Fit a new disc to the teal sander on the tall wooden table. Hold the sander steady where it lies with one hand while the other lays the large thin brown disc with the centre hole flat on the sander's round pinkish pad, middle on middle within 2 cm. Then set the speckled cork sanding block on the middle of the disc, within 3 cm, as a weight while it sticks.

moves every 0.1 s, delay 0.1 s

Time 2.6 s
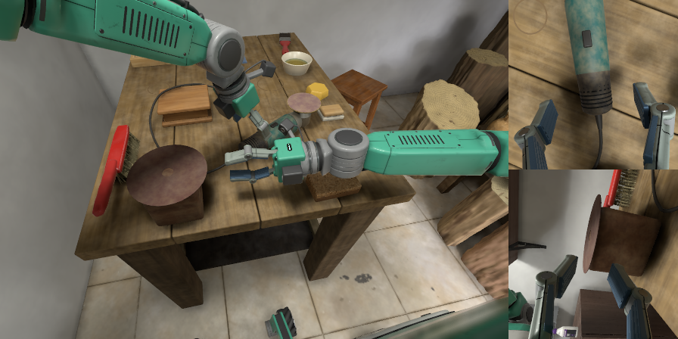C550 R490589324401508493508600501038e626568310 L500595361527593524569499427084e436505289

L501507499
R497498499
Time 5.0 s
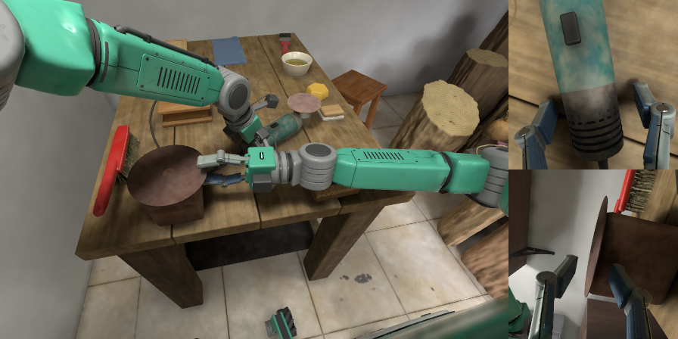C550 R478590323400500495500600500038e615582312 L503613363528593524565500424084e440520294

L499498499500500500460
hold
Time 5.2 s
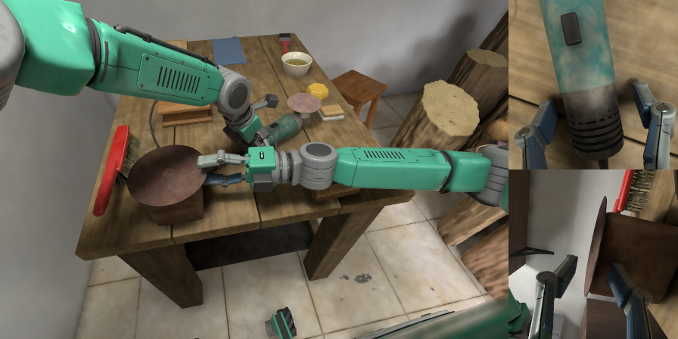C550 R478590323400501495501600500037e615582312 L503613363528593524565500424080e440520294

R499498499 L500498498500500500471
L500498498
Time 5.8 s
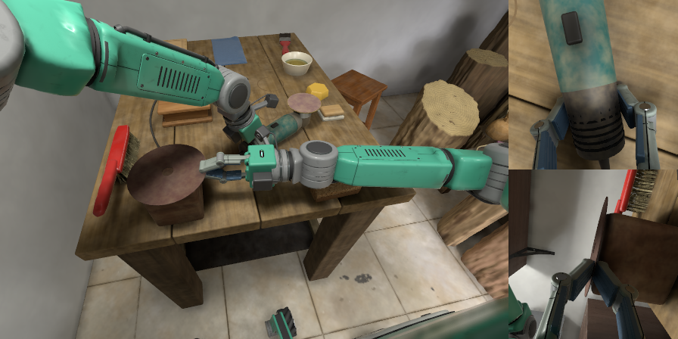C550 R478588323400501495501600500001e615581312 L503613363528593524565500424049e440520294

R499479498
R499486499
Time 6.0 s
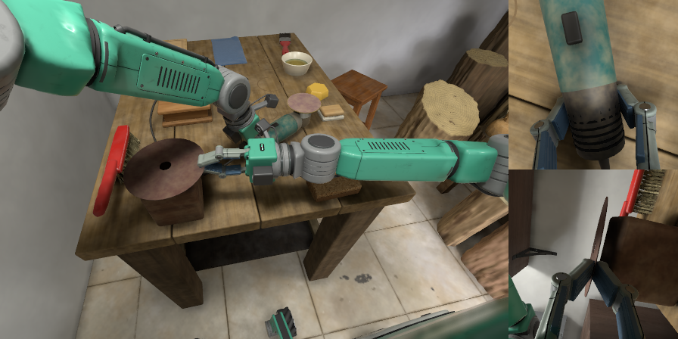C550 R478584323400501495501600500001e615577314 L503613363528593524565500424049e440520294

hold
hold
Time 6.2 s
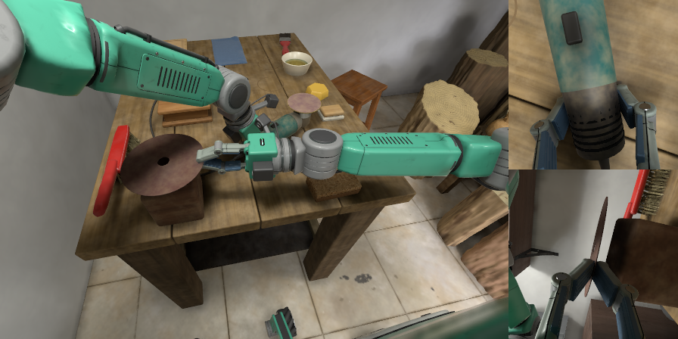C550 R478582323400501495501600500001e616575315 L503613363528593524565500424049e440520294

hold
R514498496501502500500
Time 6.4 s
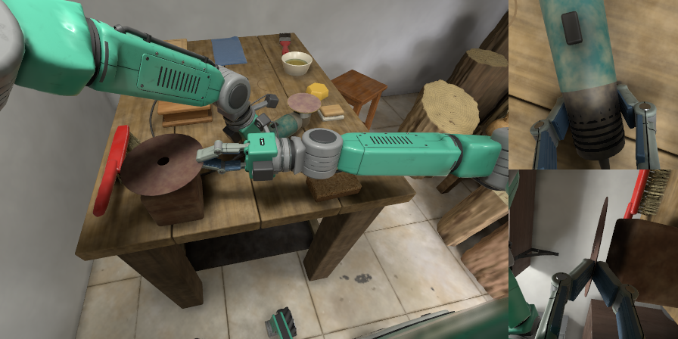C550 R478582323400501495501600500001e616575315 L503613363528593524566500424049e440520294

R529498494501503500500
R545498492500505501500
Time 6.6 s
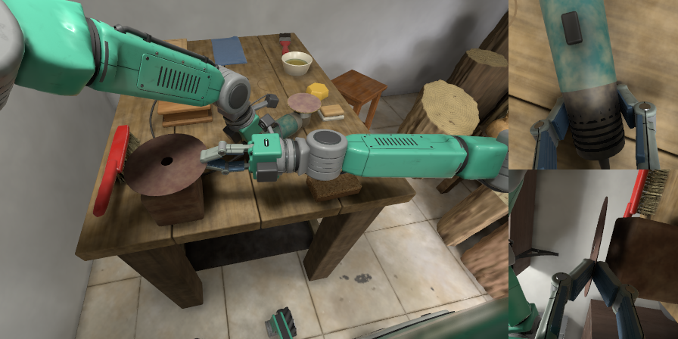C550 R482582323400501497501600500001e618575314 L504613363528593524566500424049e441519293

R551498491500506501500
R556499490500506501500
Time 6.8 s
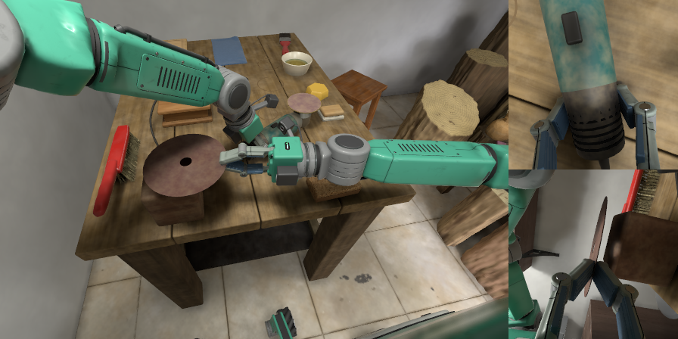C550 R492582321400500500500600500001e626574308 L504613363528593524566500424049e440519293

R555499490500506500500
R550499491500506500500
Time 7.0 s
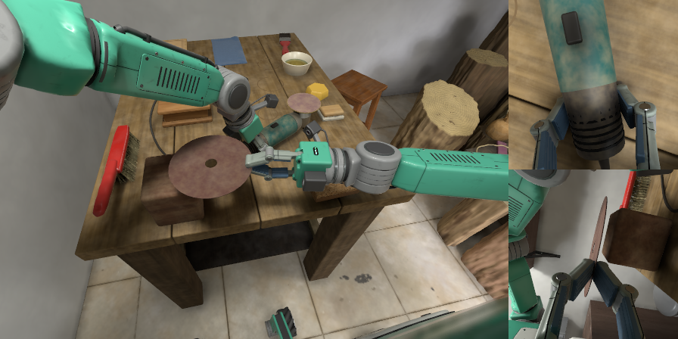C550 R503582320400500505500600500001e636574298 L503613363528593524566500425049e440519294

R545499492501506501500e534484456
R541499494501505501500
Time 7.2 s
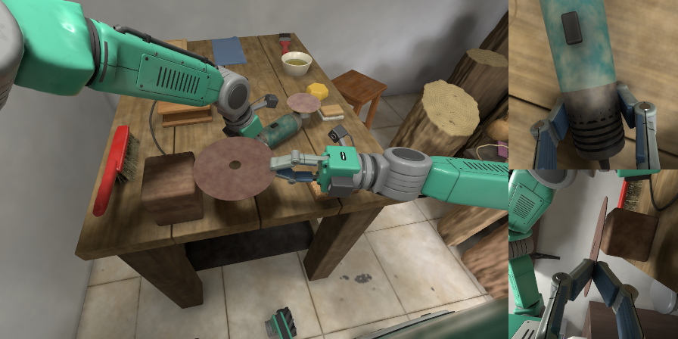C550 R514582318400501509501600500001e645571288 L503613363528593524566500425049e440520294

R538499497500504501500e523471471 L499498499500501500500
R536499499500504501500e519458482
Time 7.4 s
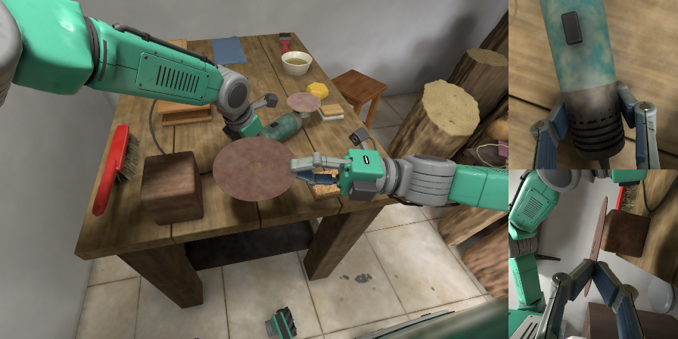C550 R524582317401501513501600500001e653562277 L503613363528593524566500425049e440519294

R536499504500504501500e515445493
R540499516500506500500
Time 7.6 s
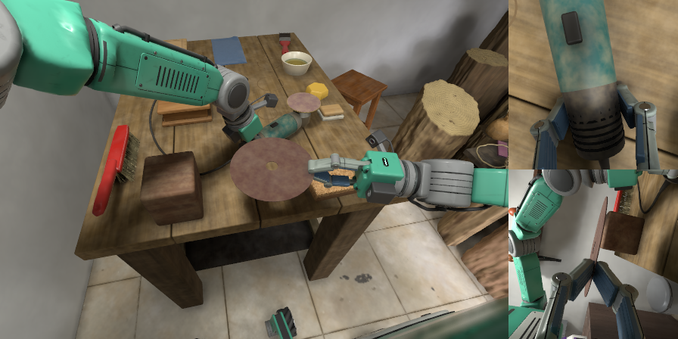C550 R531582317401500516500600500001e656551275 L503613363528593524565500424049e439520294

R543501529500508499500
R537502541500508498500e502476498 Le501505501
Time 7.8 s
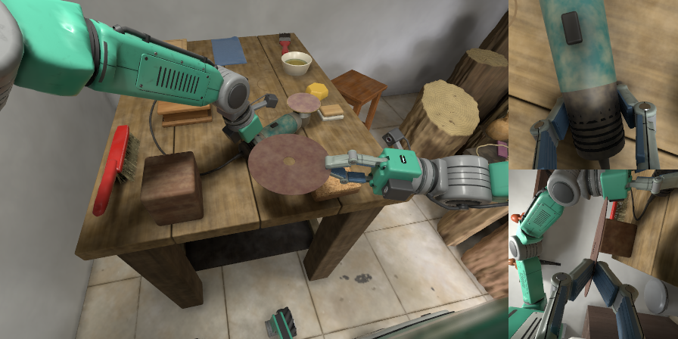C550 R540583323402501521501600499001e657539276 L503613363528593524565500424049e440520294

R527503549500508498500
R517502557500509498500
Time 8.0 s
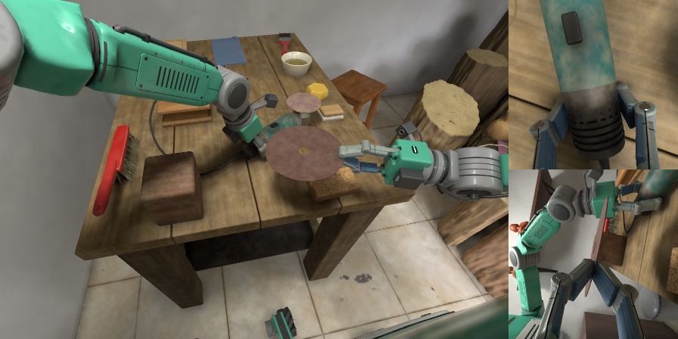C550 R545583329403502524502600499001e657537275 L503613363528593524565500424049e439520294

R511504559499509497500
R506504558499509497500e492526516
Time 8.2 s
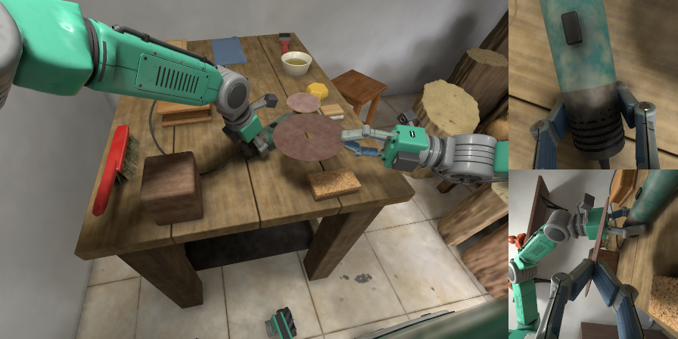C550 R548584341405504530504600499001e657541275 L503613363528593524565500424049e439520294

R505503558499509497500e490522519
R505502562499510497500e487524522
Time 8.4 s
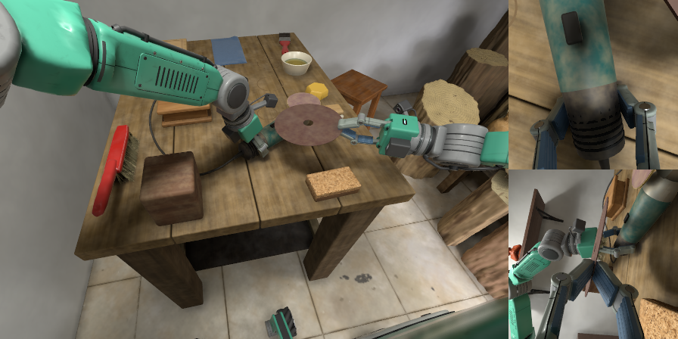C550 R550585355407507536506600498001e655548280 L503613363528593524565500424049e439520294

R505505561499509497500e485523524
R505508554499509497500e484519524
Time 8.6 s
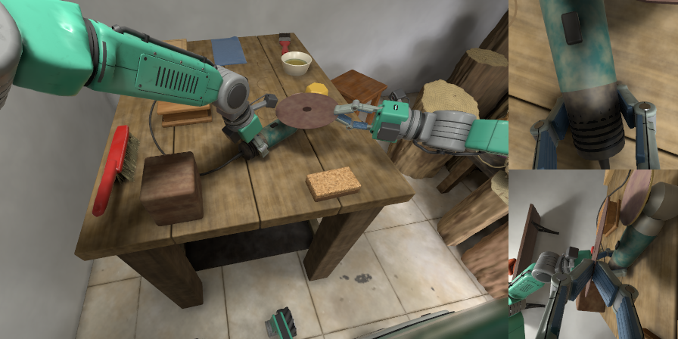C550 R551587368409509541508600496001e652553284 L503613363528593524565500424049e439520294

R504511547499508497500e484517522 L500498498
R502518531
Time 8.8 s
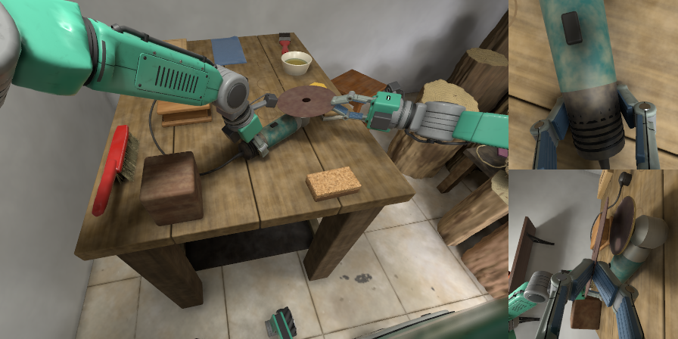C550 R552588376411510545509599495001e650555287 L503613363528593524565500424049e439519294

R501522515500503499500
R500519504
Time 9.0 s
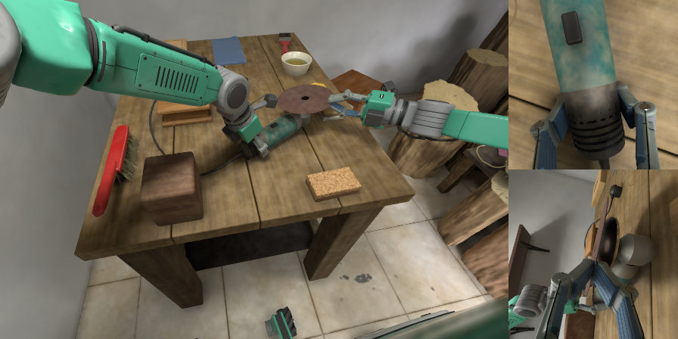C550 R552593382413512547510599495001e647558290 L503613363528593524565500424049e439519293

R500513500
R500506498
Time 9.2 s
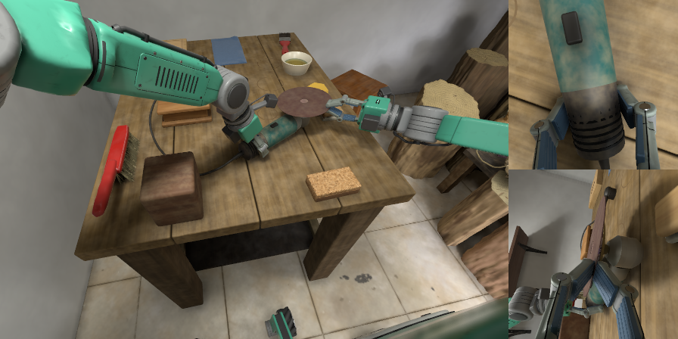C550 R552596383413511548510599495001e646561291 L503613363528593524565500424049e439519293

hold
hold
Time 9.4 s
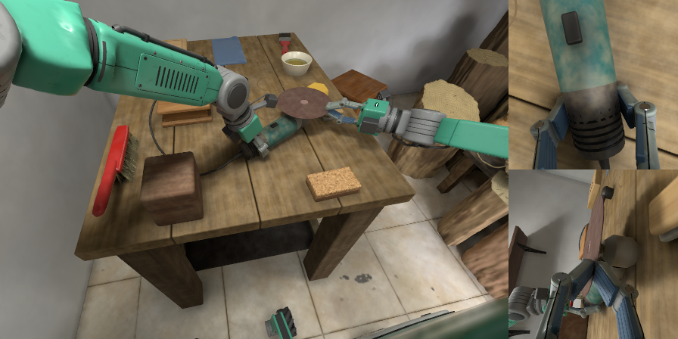C550 R553598383413512548510599495001e646562291 L503613363528593524565500424049e439520293

R499498499500500500526
hold
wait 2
